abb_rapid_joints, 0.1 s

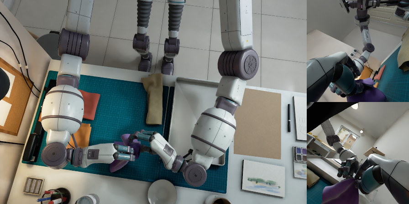R joints 71 12 -20 54 101 -89 -83, 823 -19 154, -7 66 -75, -9 74 67, 0, tips 23 52 150, 30 71 153, 6 70 152. L joints 77 20 -53 48 142 -92 -128, 771 3 125, -2 -87 -50, 57 40 -72, 26, tips 22 -34 153, 29 -80 155, 6 -82 154. Torso joints 466. Base. Camera 871 78 1038, -29 -3 -96, -14 99 1
T_ROB_R: MoveAbsJ [71.1,12.3,-20.0,54.3,101.4,-89.0,-83.0], vmax, fine, tool0;
T_ROB_R: g_MoveTo 0.0;
T_ROB_R: Set_thumb [22.5,52.0,150.4];
T_ROB_R: Set_index [29.7,70.7,153.1];
T_ROB_R: Set_middle [5.7,69.6,152.0];
T_ROB_L: MoveAbsJ [76.8,20.2,-53.0,47.6,141.8,-92.2,-128.3], vmax, fine, tool0;
T_ROB_L: g_MoveTo 26.2;
T_ROB_L: Set_thumb [21.9,-34.2,153.4];
T_ROB_L: Set_index [29.4,-80.1,154.7];
T_ROB_L: Set_middle [6.1,-81.6,154.2];
Set_torso [466.0];
Set_base [0.0,0.0,0.0];

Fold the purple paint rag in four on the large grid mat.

T_ROB_R: Set_thumb [23.4,60.5,147.4];
T_ROB_R: Set_index [29.4,62.9,150.2];
T_ROB_R: Set_middle [5.8,69.9,152.5];
T_ROB_L: MoveAbsJ [77.1,19.8,-53.0,46.6,141.7,-92.7,-128.6], vmax, fine, tool0;
T_ROB_L: g_MoveTo 19.0;
T_ROB_L: Set_thumb [20.9,-38.1,153.4];
T_ROB_L: Set_index [29.4,-76.9,154.7];
T_ROB_L: Set_middle [6.1,-77.7,154.3];
Set_base [0.1,0.0,0.0];
